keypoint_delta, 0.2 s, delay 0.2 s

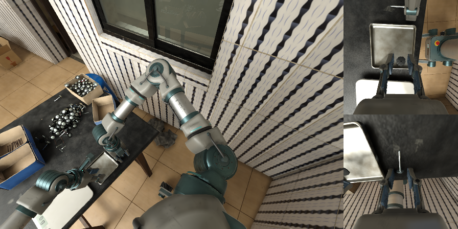R -238 772 238, 11 99 -9, 66 0 75, 32. L -333 751 150, 24 92 30, 80 -1 -60, 33. Base. Camera 789, 0 85 53, 100 0 0

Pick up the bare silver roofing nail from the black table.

R500500500 L500508500 B500500500
